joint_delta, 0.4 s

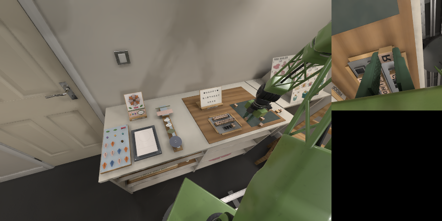R joints -1 33 120 0 27 -136, 730 6 67, 1 0 -100, -69 -73 0, 23. Torso joints 565. Base. Camera 8 236 687, 59 36 -73, 52 -85 0

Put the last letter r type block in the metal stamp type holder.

R440478577496449551477 B500500500
